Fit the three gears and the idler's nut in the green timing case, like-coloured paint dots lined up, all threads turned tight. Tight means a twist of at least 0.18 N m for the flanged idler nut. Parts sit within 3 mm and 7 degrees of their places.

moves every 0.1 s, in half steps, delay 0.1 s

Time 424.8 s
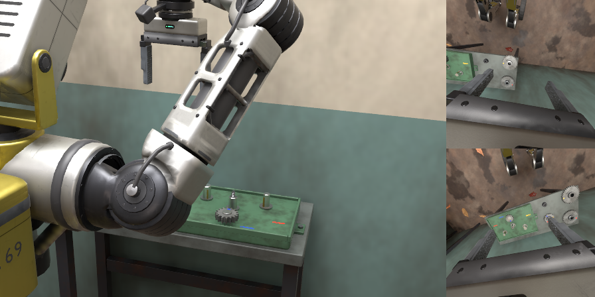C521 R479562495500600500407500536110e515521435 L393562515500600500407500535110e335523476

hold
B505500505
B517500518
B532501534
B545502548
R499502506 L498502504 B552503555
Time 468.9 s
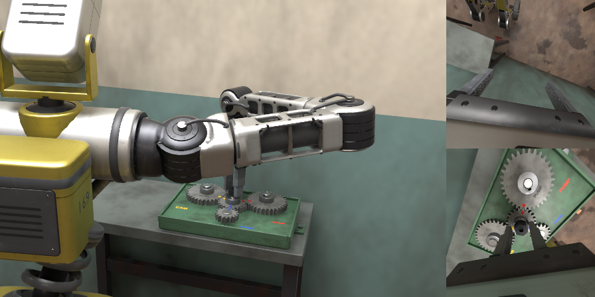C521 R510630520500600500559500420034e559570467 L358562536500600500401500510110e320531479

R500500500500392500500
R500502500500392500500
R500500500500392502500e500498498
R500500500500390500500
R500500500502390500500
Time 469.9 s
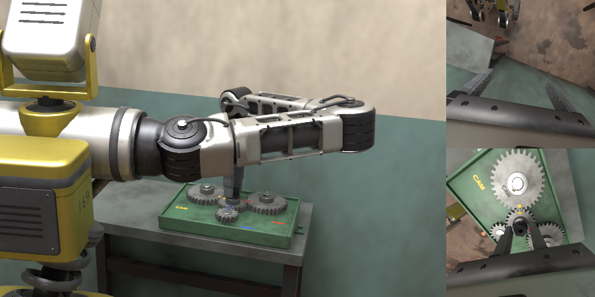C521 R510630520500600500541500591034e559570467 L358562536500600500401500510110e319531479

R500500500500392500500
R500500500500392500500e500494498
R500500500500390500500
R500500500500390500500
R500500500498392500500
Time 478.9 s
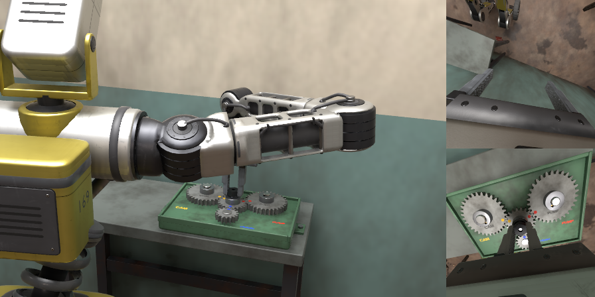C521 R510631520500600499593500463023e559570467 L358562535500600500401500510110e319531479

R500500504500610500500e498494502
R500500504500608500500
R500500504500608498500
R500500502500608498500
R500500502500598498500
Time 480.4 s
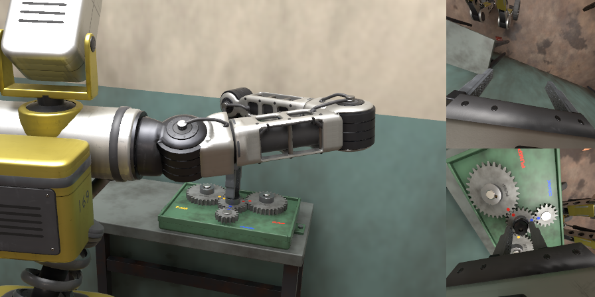C521 R510631521500600500476500403034e559570467 L358562536500600500401500510110e319531479

R500500500500398500500
R500500500500392500500
R502502500500392500500
R502500500502392500500e500496496
R500500500502392500500
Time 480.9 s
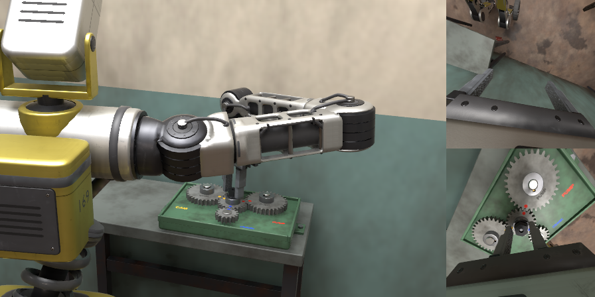C521 R511631520500600500567500426034e559570467 L358562536500600500401500510110e319531479

R498500500500392500500
R500500500500392500500
R500500500500390500500
R500500498500390500500
R500500500500392500500e500496500
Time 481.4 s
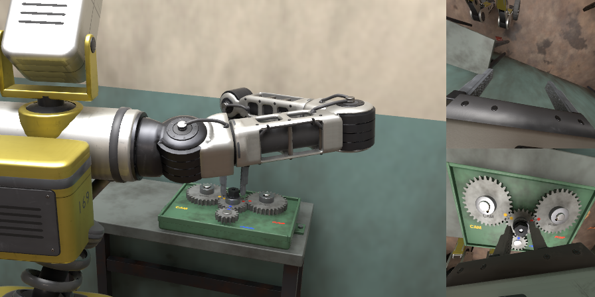C521 R510631520500600500598500522034e559570467 L358562535500600500401500510110e320531479

R500500500500392500500
R500500502500392500500
R500500500500392500500
R500500500500392500500e500498500
R500500500500392500500
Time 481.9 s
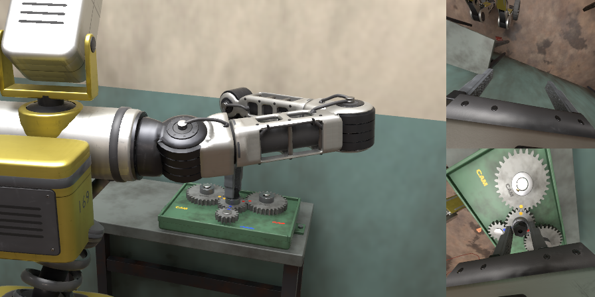C521 R510631520500600500531500595034e559570467 L358562536500600500401500510110e319531479

R500500500500392500500
R500500500500392500500
R500500500500390500500e500498500
R500500500500390500500
R500500500500392500500
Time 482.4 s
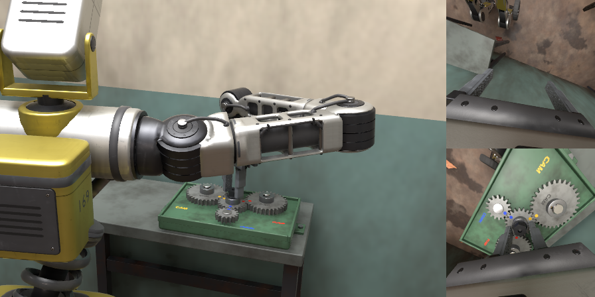C521 R510631520500600500433500574034e559570467 L358562536500600500401500510110e319531479

R500500500500394500500
R500500500500406500500e500494498
R500500500500424500479
R500500500500452500500
R500500500498484500500
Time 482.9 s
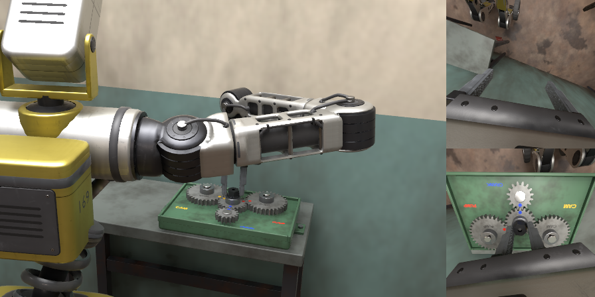C521 R511631520500600501400500496024e559570467 L358562536500600500401500510110e319531479

R498500500498530500500
R498500500500568500500
R498500500500592500500
R498500500500606500500
R498500500500610500500
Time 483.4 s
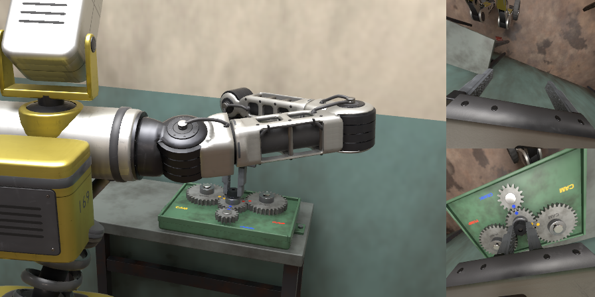C521 R511631520500600500411500546023e559570467 L358562536500600500401500510110e319531479

R498500500500612500500e500494500
R498500500500612500500
R496500500500610500500
R496500500500610500500
R496500502500612500500
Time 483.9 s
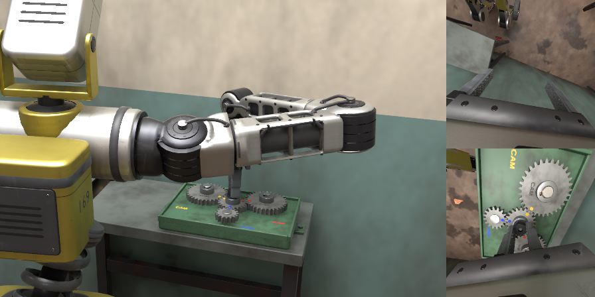C521 R511631520500600500506500600023e559570467 L358562535500600500401500510110e319531479

R496500502500612500500e498494504
R496500502500610500500
R496500502500610500500
R496500502500612500500
R496500504500612500500e500494502
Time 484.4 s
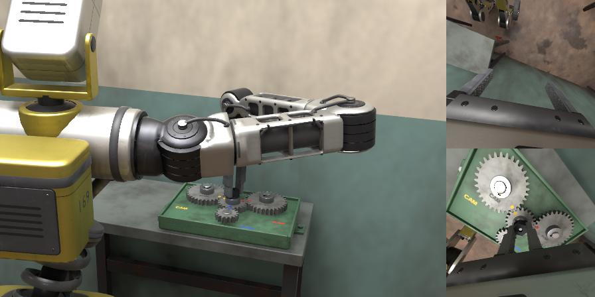C521 R511631520500600500589500545023e559570467 L358562535500600500401500510110e319531479

R498500504500610500500
R498500504500610500500
R498500504500612500500
R498500504500612500500e498496504
R498500504500612500500
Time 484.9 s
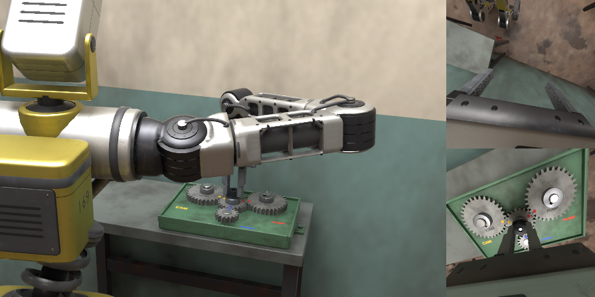C521 R510631520500600500589500455023e559570467 L358562535500600500401500510110e319531479

R500500504500612500500
R500500504500610500500
R500500504500610500500e498494502
R500502502500610500500
R500502502500602500500
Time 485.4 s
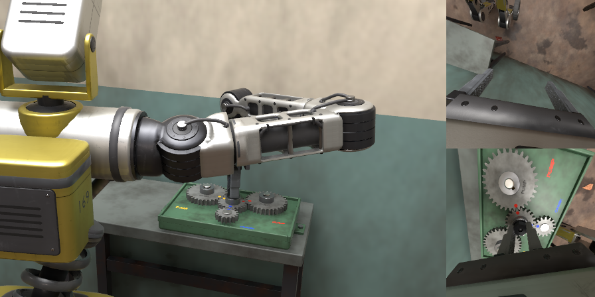C521 R510631520500600500496500400023e559569467 L358562535500600500401500510110e319531479

R500502502500586500500
R500500502500552500500
hold
hold
hold
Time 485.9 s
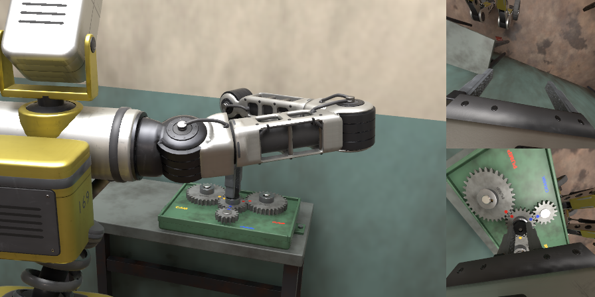C521 R510631520500600500457500410023e559570467 L358562535500600500401500510110e320531479

R500500500500496500511
R500500500500490500500
R500502500500472500500
R500502500500452500500e498494502
R500500500500426500500
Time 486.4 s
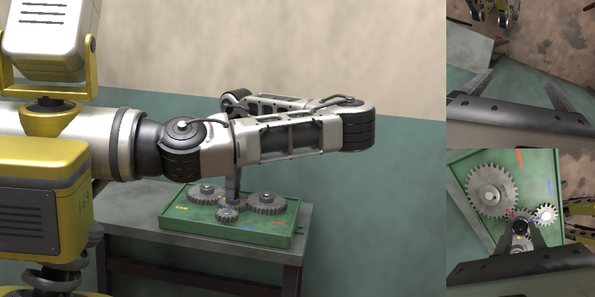C521 R510631520500600500472500404034e559570467 L358562536500600500401500510110e319531479

R500498500500404500500
R502500500500394500500
R500500500500392500500
R500500500500394500500e498496502
R500500500500394500500
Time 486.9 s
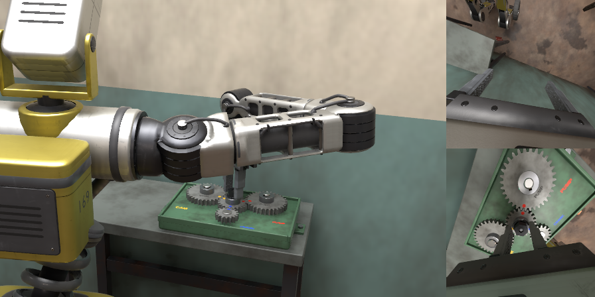C521 R510631520500600500568500427034e559570467 L358562536500600500401500510110e319531479

R500500500500392500500
R500500500500392500500
R500500500502392500500
R500500500502394500500e500496498
R500500500500394500500
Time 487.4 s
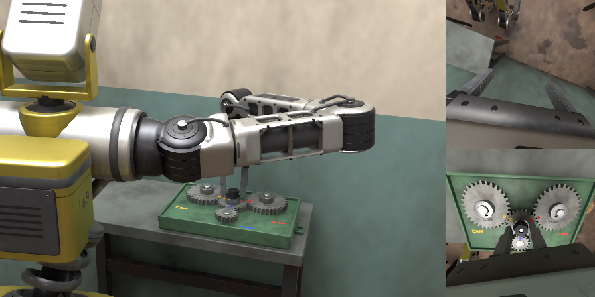C521 R510631520500600500599500511034e559570467 L358562536500600500401500510110e319531479

R500500500500392500500
R500500500500392500500
R500500500500394500500
R500500500500394500500e498496502
R500500500500392500500
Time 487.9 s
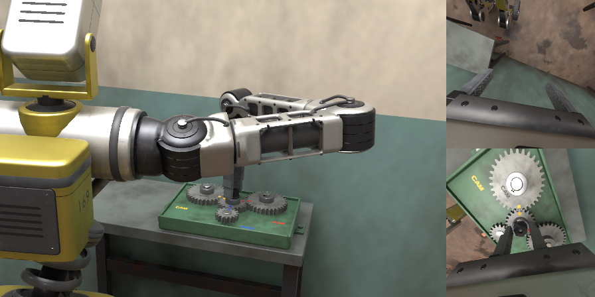C521 R510631520500600500542500591034e559570467 L358562536500600500401500510110e319531479

R500500500500392500500
R500500500500396500500
R500500500500416500500
R500500500500440500479
R500500500500464500500
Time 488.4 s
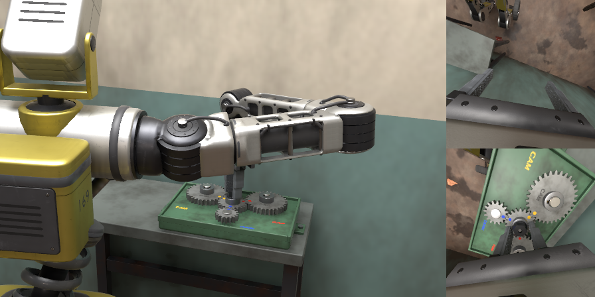C521 R510631520500600500454500589034e559571467 L358562536500600500401500510110e319531479

hold
R500500502500518500500e498494502
R500500502500548500500
R500500502500578500500
R500500502500600500500
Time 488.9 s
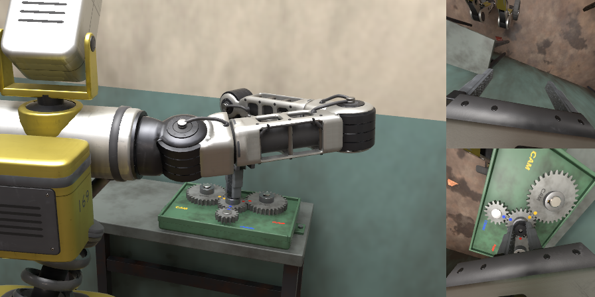C521 R510631520500600500467500594023e559570467 L358562535500600500401500510110e319531479

R500500502500610500500e498494502
R500500502500610500500
R500500502500610500500
R500500502500610500500
R500500502500608500500
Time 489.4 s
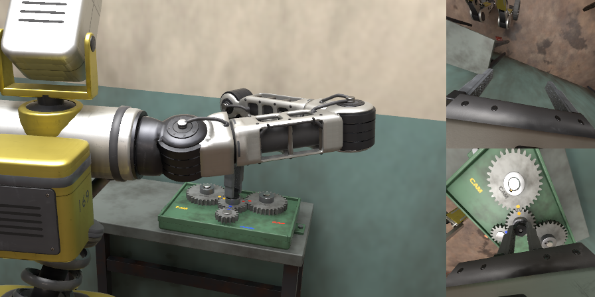C521 R510631520500600500564500577023e559570467 L358562535500600500401500510110e319531479

R500500500500608500500e498492500
R500500500500610500500
R498500500500610500500
R498500500500608500500
R498500500500608500500
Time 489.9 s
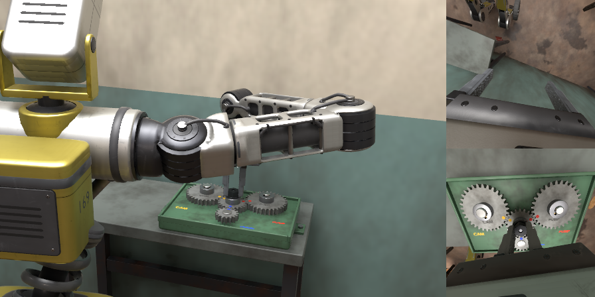C521 R511631520500600500599500483023e559569467 L358562536500600500401500510110e320531479

R498500500500608500500
R498500500500608500500e498492502
R498500500500608500500
R498500500500608500500
R498500500500610500500
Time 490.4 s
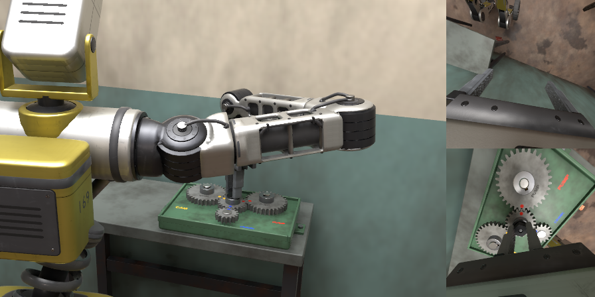C521 R511631520500600500535500406023e559569467 L358562535500600500401500510110e320531479

R498500502500606500500
R498500502500586500500
R498500502500562500500
R498500502500536500500
hold
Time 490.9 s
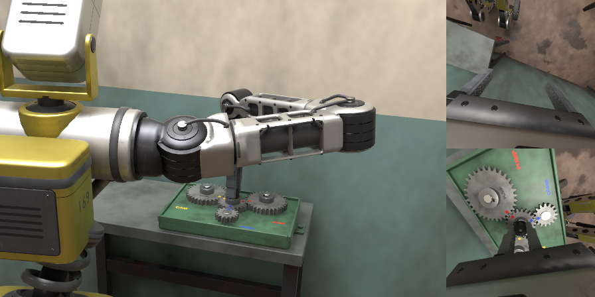C521 R511631520500600500458500409023e559570467 L358562535500600500401500510110e319531479

hold
R498500502500504500521
hold
hold
hold
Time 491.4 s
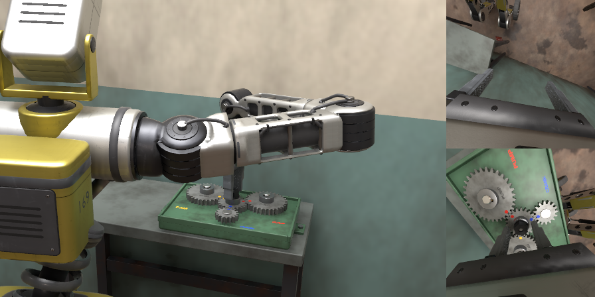C521 R510631521500600500457500410044e559570467 L358562536500600500401500510110e319531479

R500498500500500500526
R500488500
R500470498e500488496
R497442492e499482492
R494422482e501486488
